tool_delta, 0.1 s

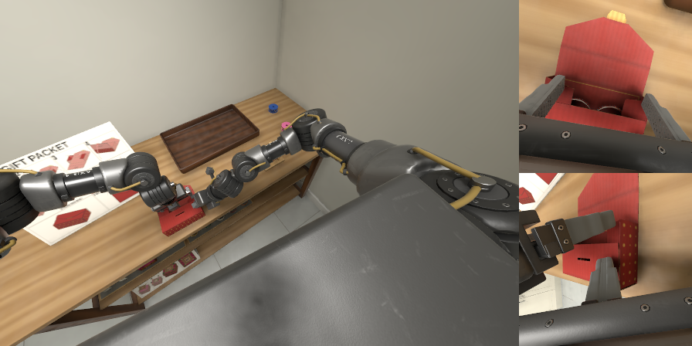R -250 631 274, -72 69 -5, 54 60 59, 0. L -332 635 289, -20 94 28, 82 1 57, 106. Base. Camera 694, 0 83 56, 100 0 0

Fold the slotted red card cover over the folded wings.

R499502502500500500500 L528500503500498501473 B500500500
